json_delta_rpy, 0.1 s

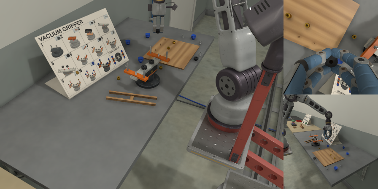R 760 -287 175, 0 -1 -100, -45 89 -1, 0, tips 19 -4 146, 18 7 146, -18 6 146, -18 -5 146. Base. Camera 270 809 750, 36 -67 -65, -88 -47 0

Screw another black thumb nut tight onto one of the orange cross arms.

{"arm": {"position": {"x": -2.6, "y": 24.9, "z": 4.5}, "rotation": {"roll": -0.4, "pitch": -0.2, "yaw": 4.3}}}
